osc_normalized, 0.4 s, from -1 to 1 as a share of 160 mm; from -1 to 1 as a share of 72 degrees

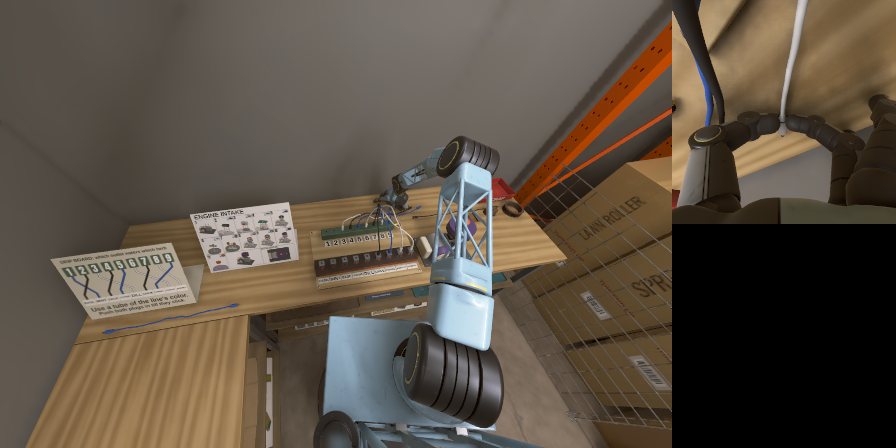R 916 -89 7, 28 -7 -96, 49 87 8, 6, tips 0 -17 157, 30 112 165, 0 12 160, -30 99 175. Base. Head 3 53. Camera 14 207 1004, 60 3 -80, 5 -100 0

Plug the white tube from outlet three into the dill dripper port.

[-0.003, -0.004, 0.187, 0.000, 0.000, 0.000, 1.00, 0.000, -0.030, 0.021, 0.000, -0.036, 0.022, 0.000, 0.030, 0.032, 0.000, -0.011, 0.002, 0.000, 0.000, 0.000, 0.000, 0.000]
